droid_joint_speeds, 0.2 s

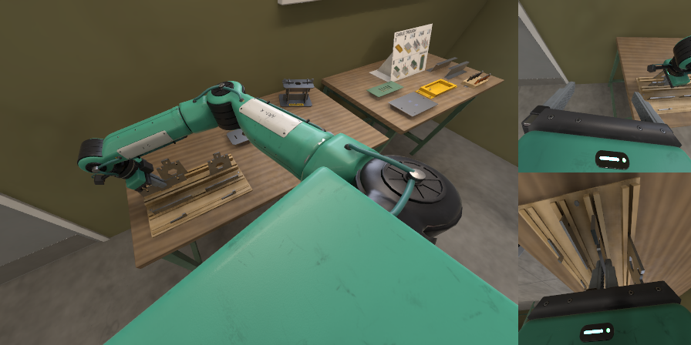R joints 84 4 -100 73 -96 100 -8, 602 2 88, -7 -37 -93, 98 -21 1, 5. L joints 21 50 6 129 -119 86 8, 556 357 298, 72 -28 -63, -40 -92 -5, 110. Torso joints 711. Base. Head -41 54. Camera 112 -45 625, 45 -39 -81, -65 -76 0

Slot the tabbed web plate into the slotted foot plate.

[0.08, 0.02, 0.05, 0.05, 0.06, 0.07, 0.01, 1.00, 0.00, 0.00, 0.00, 0.00, 0.00, 0.00, 0.00, 0.00, 0.000, 0.000, 0.000, 0.00, 0.00, 0.00]
